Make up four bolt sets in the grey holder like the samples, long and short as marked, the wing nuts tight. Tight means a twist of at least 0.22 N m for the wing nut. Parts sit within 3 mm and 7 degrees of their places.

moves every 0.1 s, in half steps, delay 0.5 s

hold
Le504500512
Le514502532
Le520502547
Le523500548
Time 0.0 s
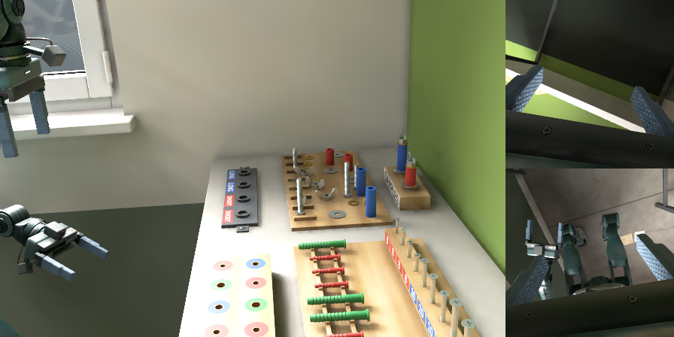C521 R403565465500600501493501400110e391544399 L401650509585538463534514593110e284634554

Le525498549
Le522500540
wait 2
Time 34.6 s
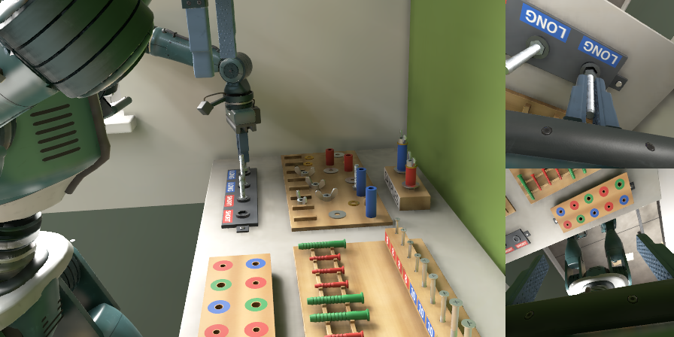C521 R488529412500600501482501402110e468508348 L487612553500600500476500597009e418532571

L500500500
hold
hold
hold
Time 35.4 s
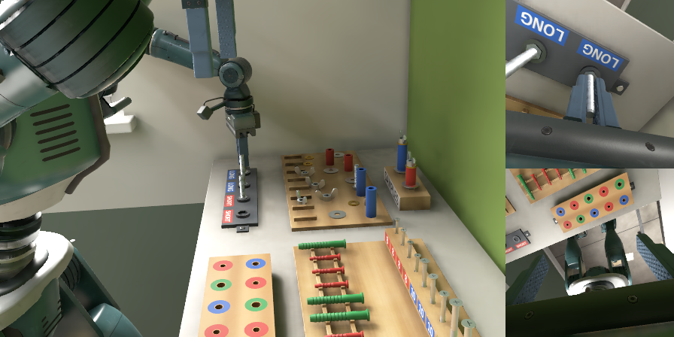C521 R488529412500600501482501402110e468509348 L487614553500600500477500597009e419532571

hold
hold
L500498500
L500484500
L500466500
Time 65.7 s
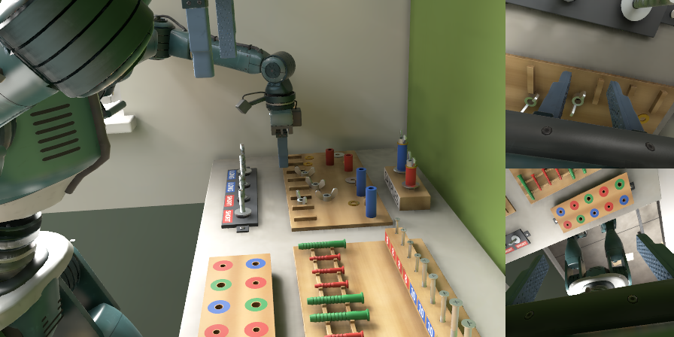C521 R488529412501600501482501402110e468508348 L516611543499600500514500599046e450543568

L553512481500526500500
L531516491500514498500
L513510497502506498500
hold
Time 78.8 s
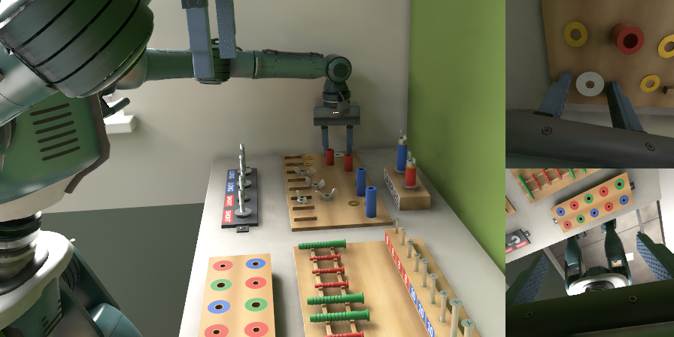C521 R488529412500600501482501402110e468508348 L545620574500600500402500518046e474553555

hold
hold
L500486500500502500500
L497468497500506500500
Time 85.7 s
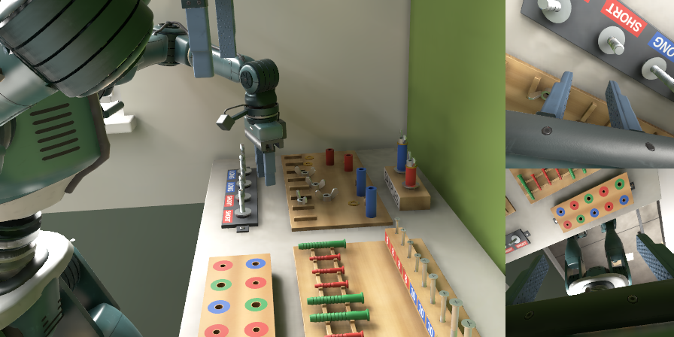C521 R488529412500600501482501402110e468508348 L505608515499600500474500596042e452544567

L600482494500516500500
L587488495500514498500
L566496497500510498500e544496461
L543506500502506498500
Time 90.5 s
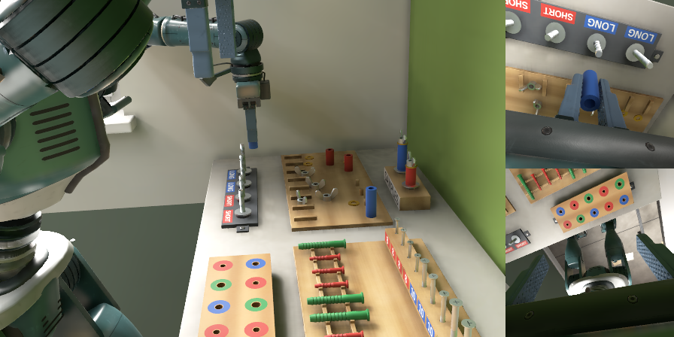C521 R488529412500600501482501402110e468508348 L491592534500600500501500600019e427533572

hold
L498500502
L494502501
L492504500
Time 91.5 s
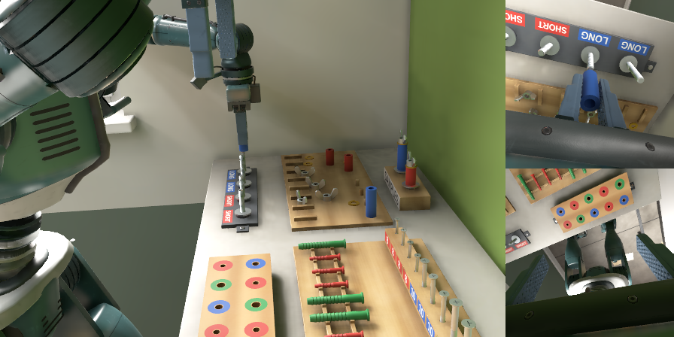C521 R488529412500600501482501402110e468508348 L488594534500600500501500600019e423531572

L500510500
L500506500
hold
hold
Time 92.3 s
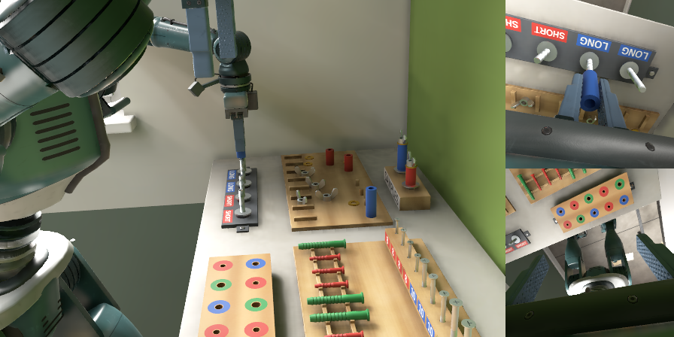C521 R488529412500600501482501402110e468508348 L487597534500600500501500600019e423531572

L500548500
L500544500
L500534500
L500522500
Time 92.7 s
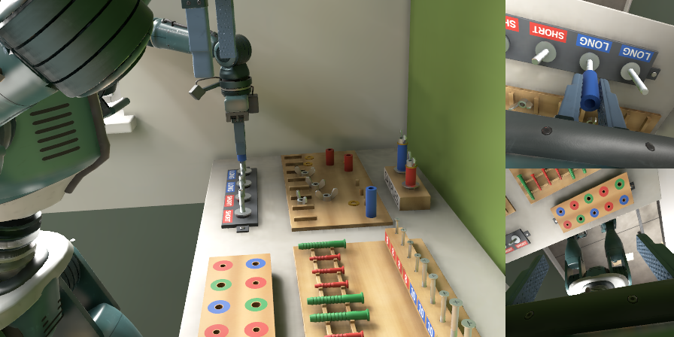C521 R488529412500600501482501402110e468508348 L487601534500600500501500600019e424531572

L500510500
hold
hold
L500500500500500500517
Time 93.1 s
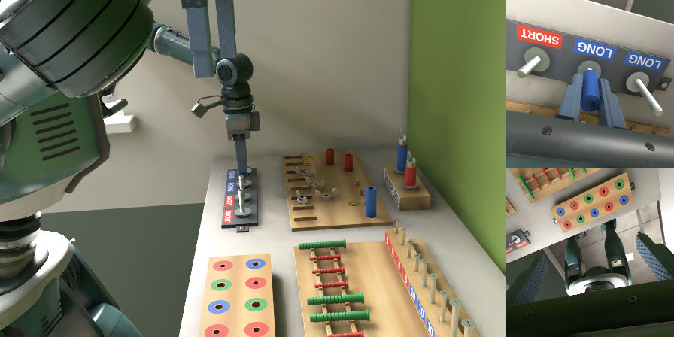C521 R488529412500600501482501402110e468508348 L487611534500600500501500600019e427532572

hold
hold
hold
hold
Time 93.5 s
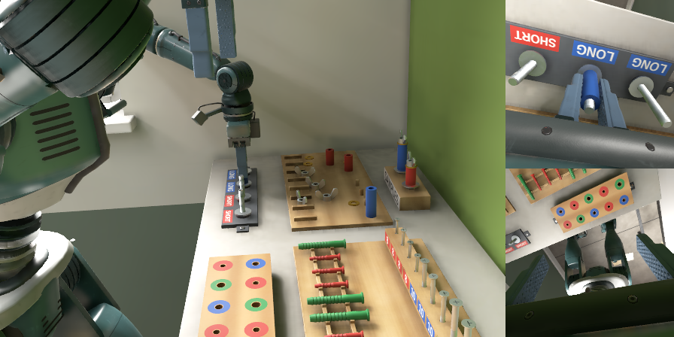C521 R488529412500600501482501402110e468508348 L487613535500600500501500600019e427532572

hold
L500492500
L500474500
L504452501
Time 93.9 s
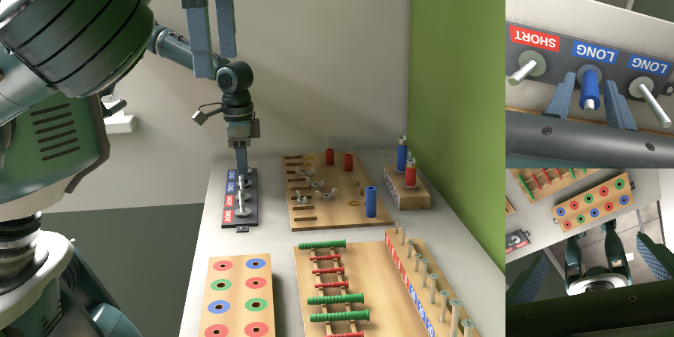C521 R488529412500600501482501402110e468508348 L487613535500600500501500600036e427532572

L510432502
L522428501e500510502
L538438503
L558462505
L576488509
L589508516
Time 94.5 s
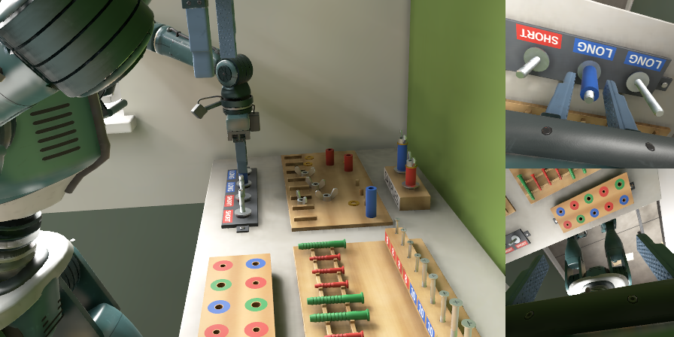C521 R488529412500600501482501402110e468508348 L488606535500600500501500600036e425531572

L595516524
L595518534
L591518541
L585518552
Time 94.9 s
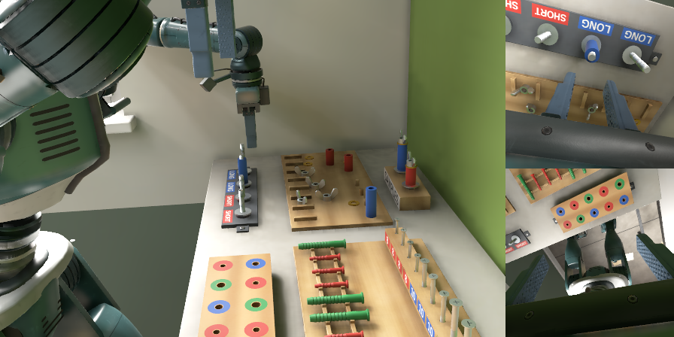C521 R488529412500600501482501402110e468508348 L497595535500600500501500600036e434535572

L580520563
L573520566
L565522564e548510478
L548522550
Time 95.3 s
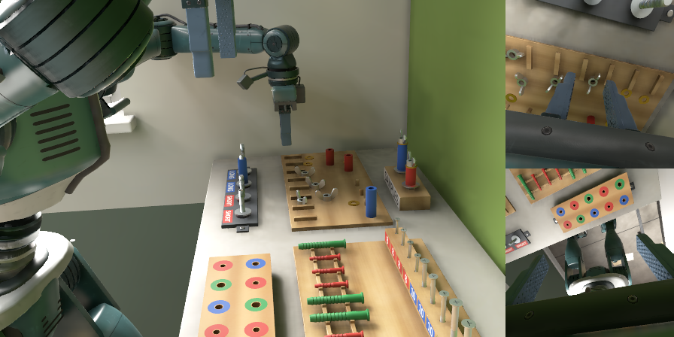C521 R488529412500600501482501402110e468508348 L517598541499600499501501600036e449541569

L528524531
L511520517
L505510507
hold
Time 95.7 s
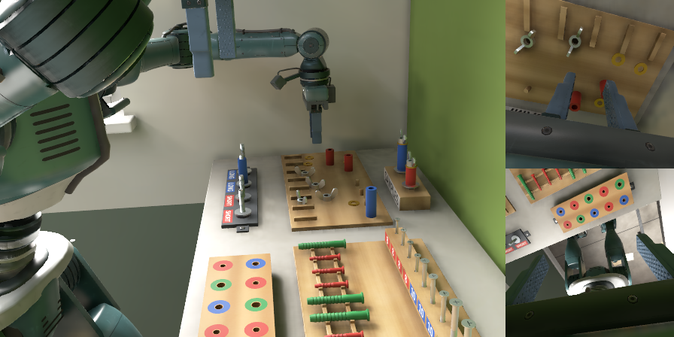C521 R488529412500600501482501402110e468508348 L533602554499600499501501600036e461546564

hold
hold
L500512502
L500524502
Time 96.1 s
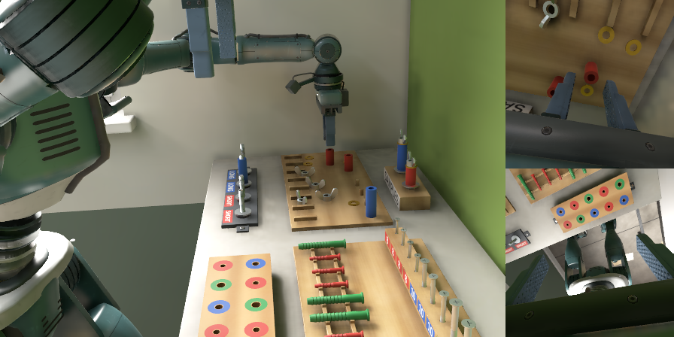C521 R488529412500600501482501402110e468508348 L539606560500600500501500600036e464547562

L500534500
L500538500
L500534500
L500522500
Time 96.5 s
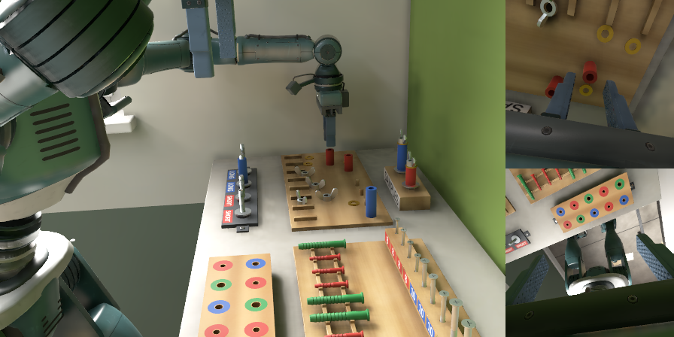C521 R488529412500600501482501402110e468508348 L539607560500600500501500600036e464547562

L500510500
L500504500
hold
hold
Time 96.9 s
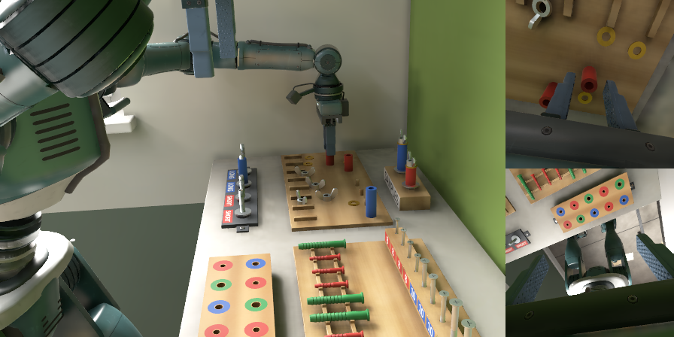C521 R488529412500600501482501402110e468508348 L538614560500600500501500600036e464549562

L500498500500500500464
hold
hold
hold
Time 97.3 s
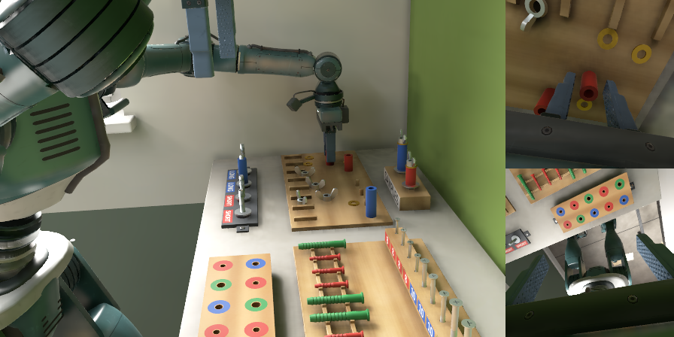C521 R488529412500600501482501402110e468508348 L539616560500600500501500600036e464549561

hold
hold
hold
hold
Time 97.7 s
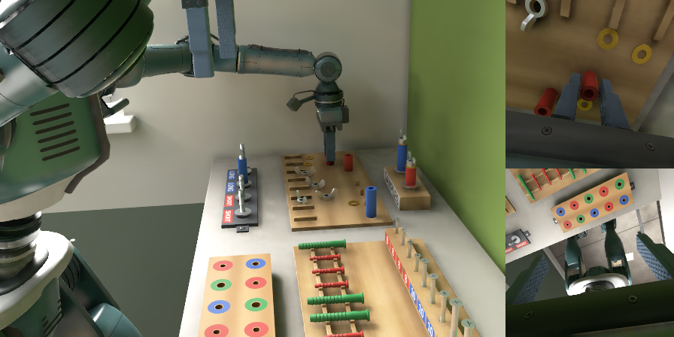C521 R488529412500600501482501402110e468508348 L539616560500600500501500600019e464549561

L500486500
L498470498
L488464489
L476468478
L457472464
L442474450
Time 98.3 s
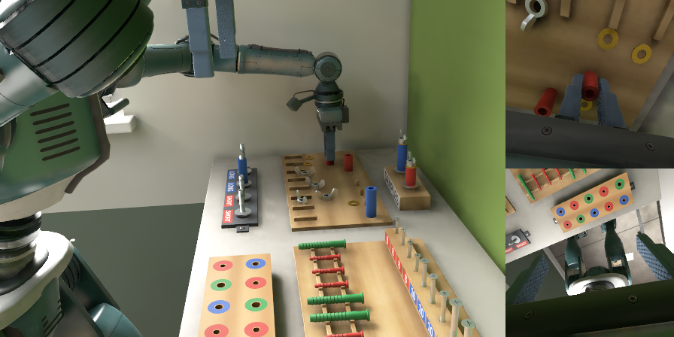C521 R488529412500600501482501402110e468508348 L539615560500600500501500600019e464549562

L430476439
L425478434
L421480431
L421480431
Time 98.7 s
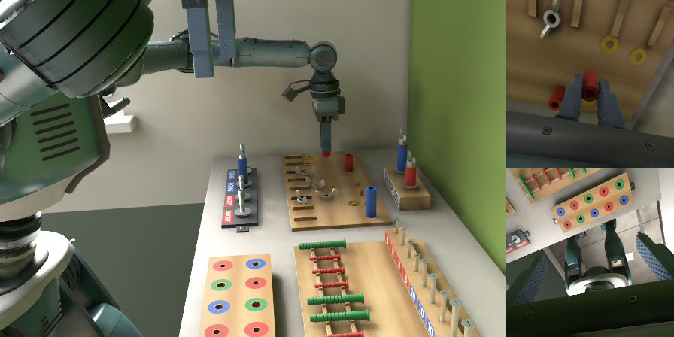C521 R488529412500600501482501402110e468508348 L534608555500600500501500600019e459546564

L421480431
L423480431
L423482431
L425484434
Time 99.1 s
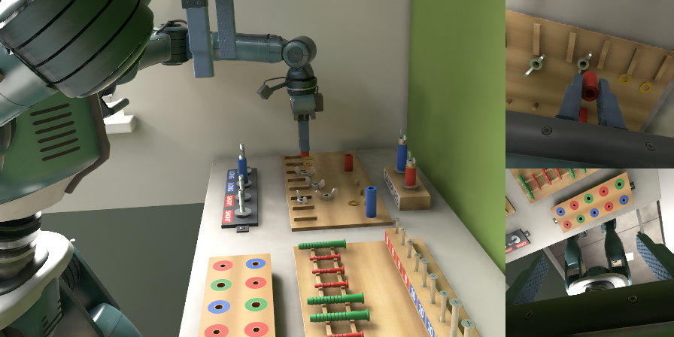C521 R488529412500600501482501402110e468508348 L518603542501600501501499600019e448541569

L433490442
L444496450
L462506467
L480512481
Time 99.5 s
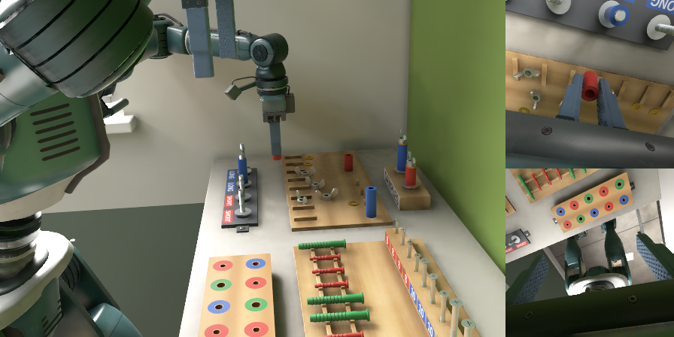C521 R488529412500600501482501402110e468508348 L502599527501600500501500600019e441538571

L492510492
hold
hold
hold
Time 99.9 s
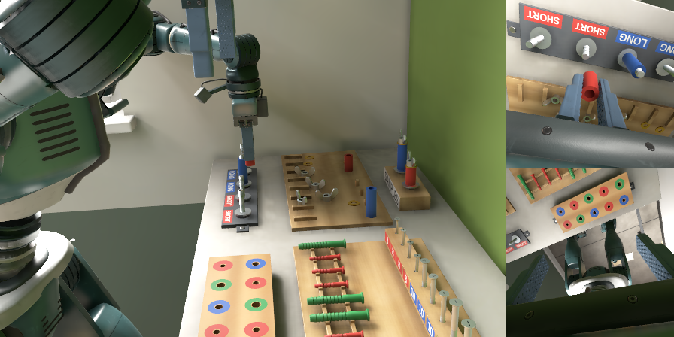C521 R488529412500600501482501402110e468508348 L490598517500600500501500600019e439537571

L498502500
L496504499
L492504500
L492504500
L492506500
L494508501
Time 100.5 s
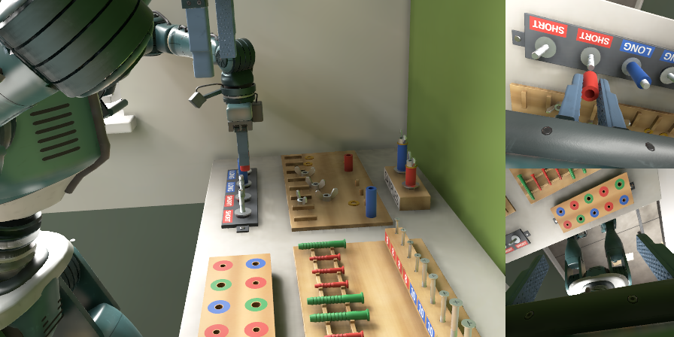C521 R488529412500600501482501402110e468508348 L489599516500600500501500600019e439537571

L496510501
L498510500
L500510500
L500510500
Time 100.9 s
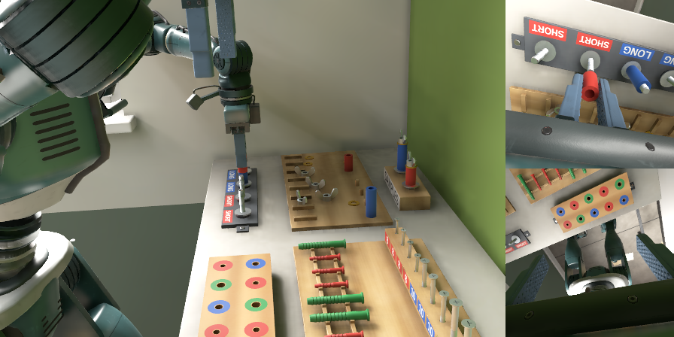C521 R488529412500600501482501402110e468508348 L487600516500600500501500600019e438536571

L500508500
hold
hold
hold
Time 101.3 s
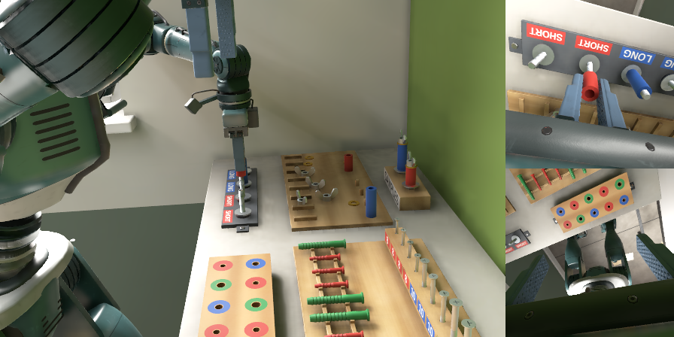C521 R488529412500600501482501402110e468508348 L487602516500600500501500600019e437536571

L500512500
L500528500
L500540500
L500542500
L500534500
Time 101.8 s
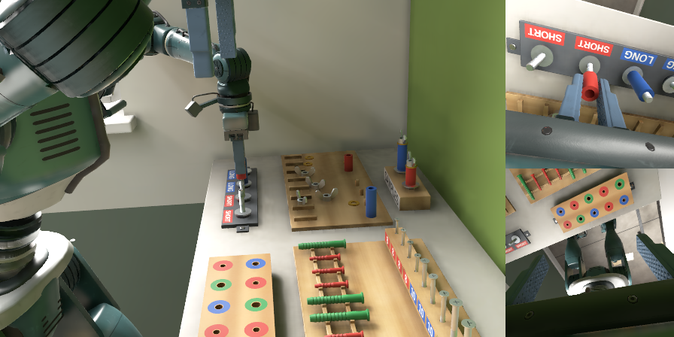C521 R488529412500600501482501402110e468508348 L487603516500600500501500600019e438536571

L500522500
L500512500
hold
L500500500
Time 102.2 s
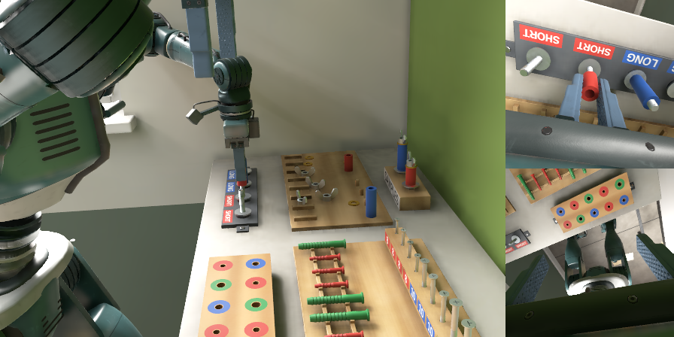C521 R488529412500600501482501402110e468508348 L487610516500600500501500600019e439537571

hold
L500500500500500500517
hold
hold
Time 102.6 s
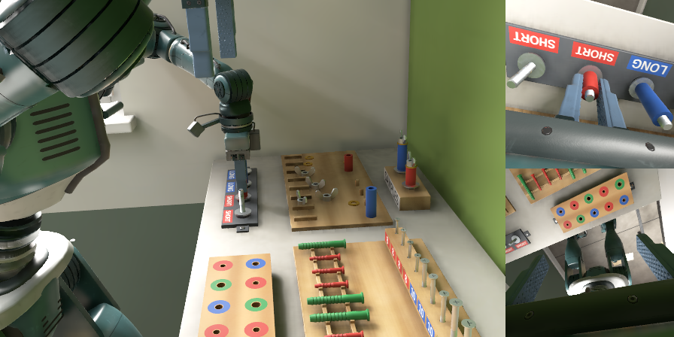C521 R488529412500600501482501402110e468508348 L487614516500600500501500600019e440538571

hold
L500498500
L500482500
L502462500
L514442503
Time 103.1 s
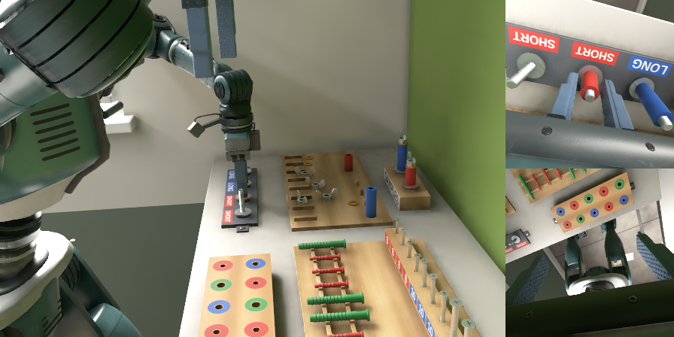C521 R488529412500600501482501402110e468508348 L487614516500600500501500600036e440538571

L528436504
L553450510
L577472513
L596492522
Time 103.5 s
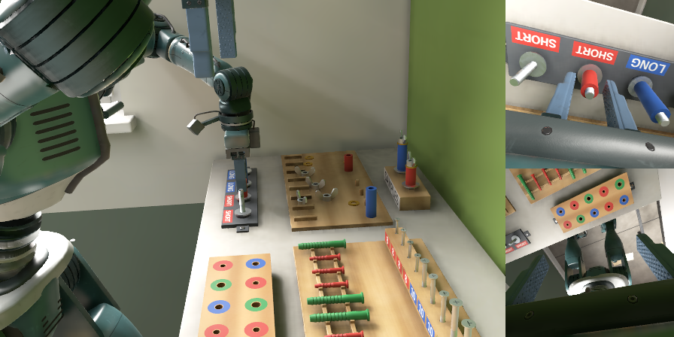C521 R488529412500600501482501402110e468508348 L487610516500600500501500600036e439537571

L606504528
L605508534e562520481
L601508541
L597506551
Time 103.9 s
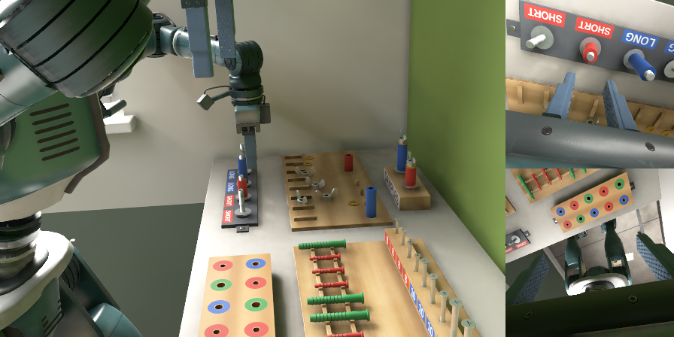C521 R488529412500600501482501402110e468508348 L497599518500600500501500600036e444539570

L592508558
L590508565
L586510571
L574512570
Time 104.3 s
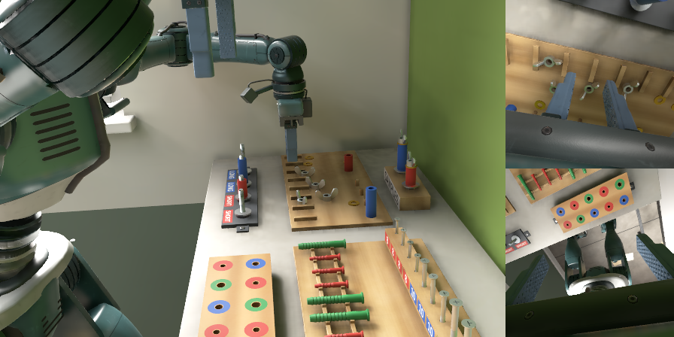C521 R488529412500600501482501402110e468508348 L519600525499600500501500600036e457544566

L560514563
L541520544
L523522524
L510516510
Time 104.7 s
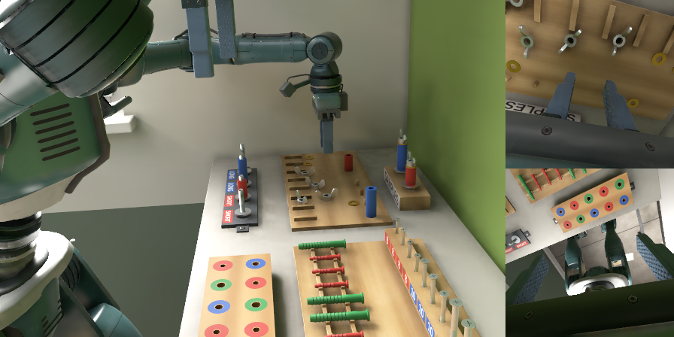C521 R488529412501600501482501402110e468508348 L538602538499600499501501600036e467547560

hold
hold
hold
L500512502
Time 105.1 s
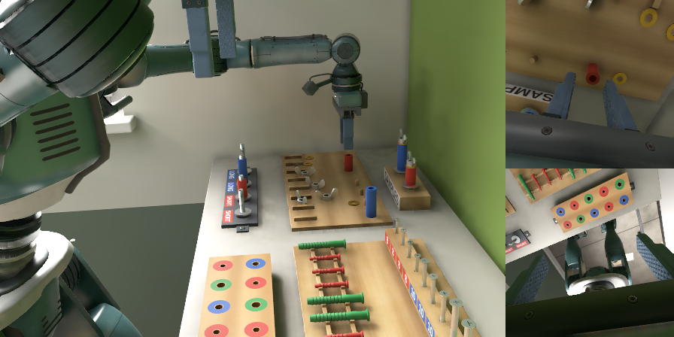C521 R488529412500600501482501402110e468508348 L548606547499600500501500600036e473549556

L500524502
L500534502
L500536500
L500532500
L500524498
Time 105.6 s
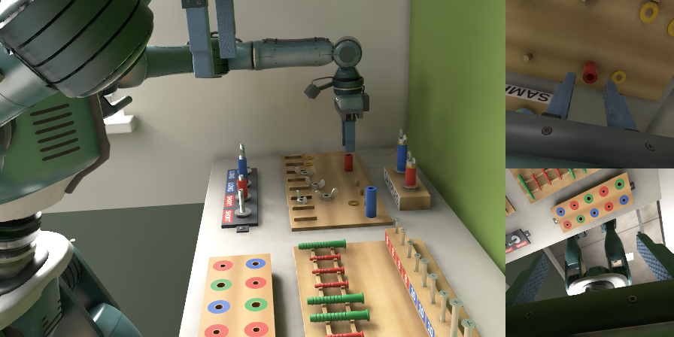C521 R488529412500600501482501402110e468508348 L548607548500600500501500600036e473550556

L500512500
hold
hold
hold
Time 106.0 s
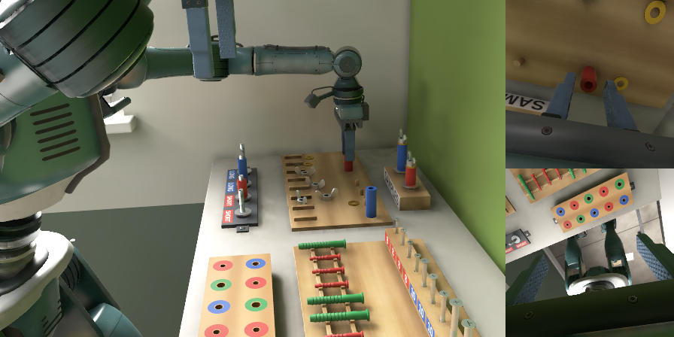C521 R488529412500600501482501402110e468508348 L548614548500600500501500600036e474552555

L500500500500500500464
hold
hold
hold
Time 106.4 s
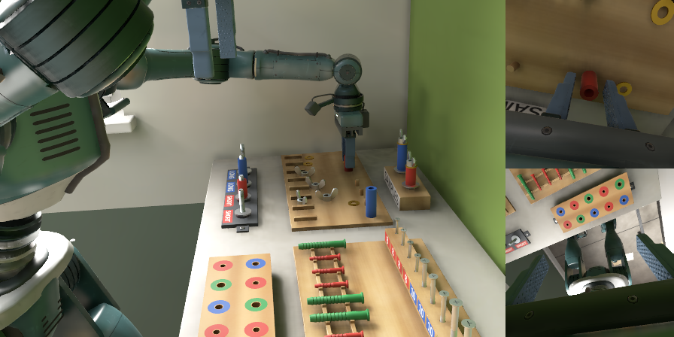C521 R488529412500600501482501402110e468508348 L548616548500600500501500600036e474553555

hold
hold
hold
hold
L500484500
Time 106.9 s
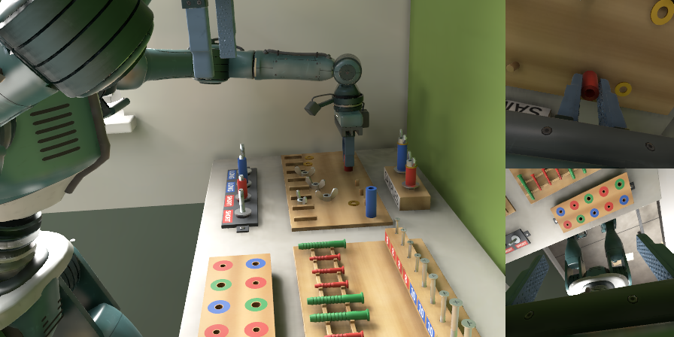C521 R488529412500600501482501402110e468508348 L548616548500600500501500600019e474553555

L498470498
L488464489
L474468478
L455472463
L440476449
L430480439
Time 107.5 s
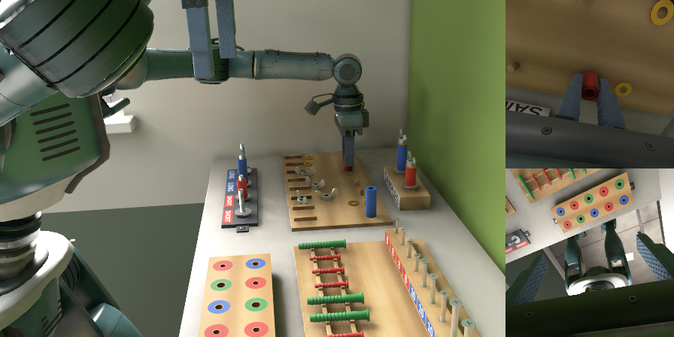C521 R488529412500600501482501402110e468508348 L548614548500600500501500600019e473552555

L425480434
L421482431
L421484431
L421484433
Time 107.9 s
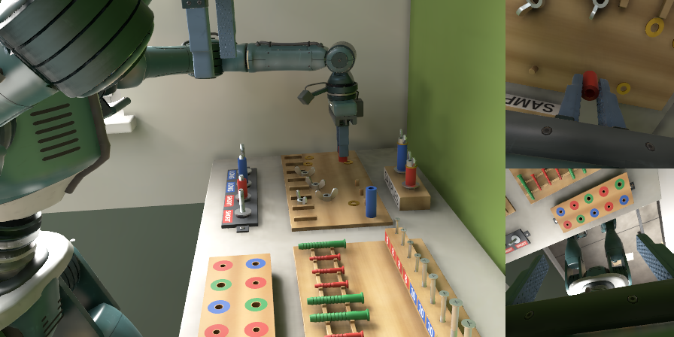C521 R488529412500600501482501402110e468508348 L541608542500600501501499600019e467549560

L421484433
L423484431
L423484431
L423484431
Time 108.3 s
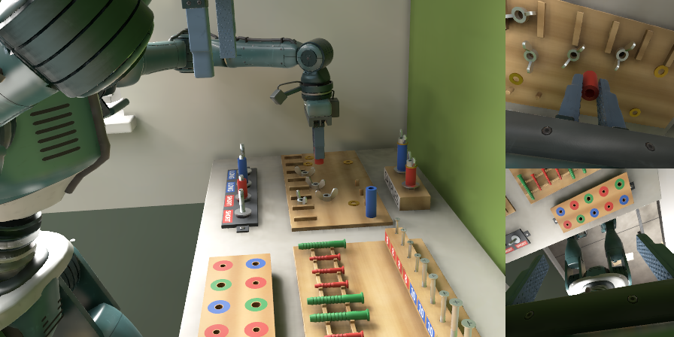C521 R488529412500600501482501402110e468508348 L525603528501600501501499600019e459546565

L425486434e509492498
L433492442e514494493
L446498451e516504491
L462506467
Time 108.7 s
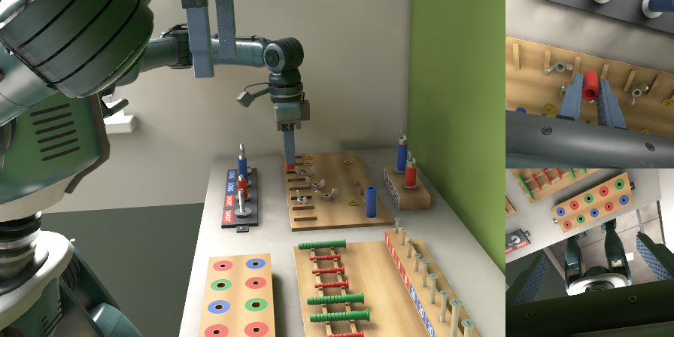C521 R488529412500600501482501402110e468508348 L509600514500600500501500600019e455545566

L480512481
L490510491
hold
hold
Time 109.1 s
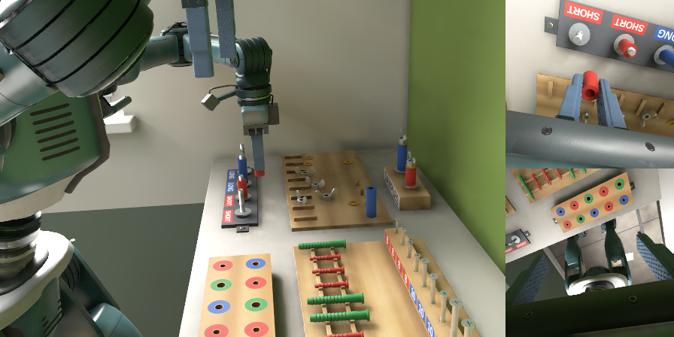C521 R488529412500600501482501402110e468508348 L494597500500600500501500600019e457544565

L502500500
hold
L498502500
L492504500
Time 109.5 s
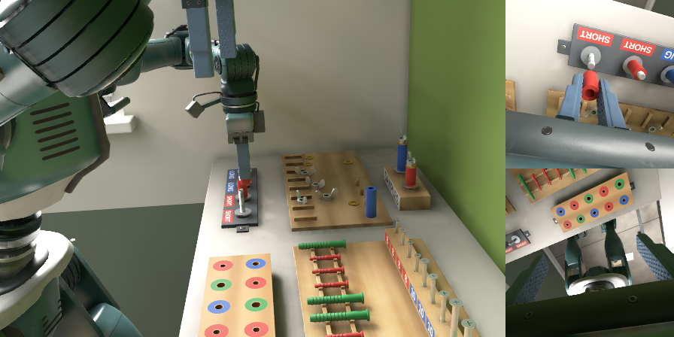C521 R488529412500600501482501402110e468508348 L489599497500600500501500600019e458545565

L490506500
L492506500
L494506501
L494508501
L496510501
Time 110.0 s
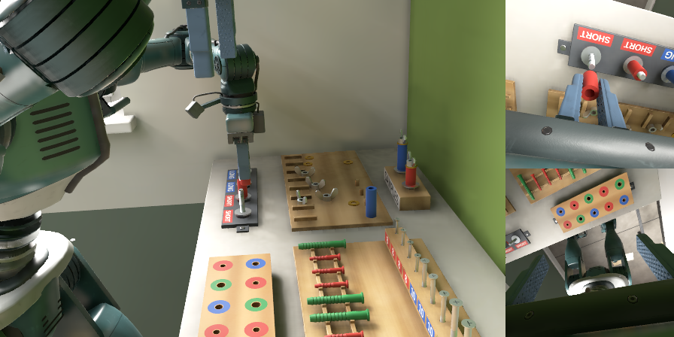C521 R488529412500600501482501402110e468508348 L489599497500600500501500600019e458545565

L498510500
L500508500
L500508500
L500506500
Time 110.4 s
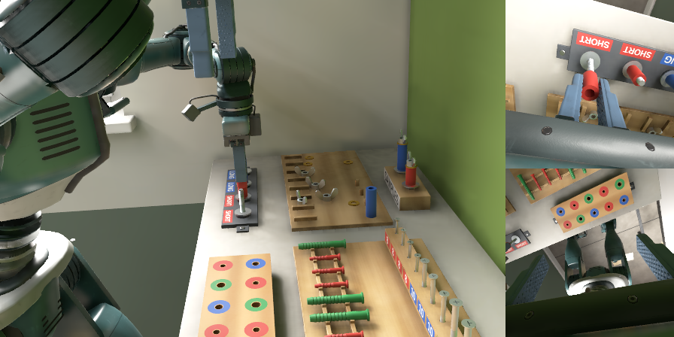C521 R488529412500600501482501402110e468508348 L488600497500600500501500600019e457545565

hold
hold
L500514500
L500528500
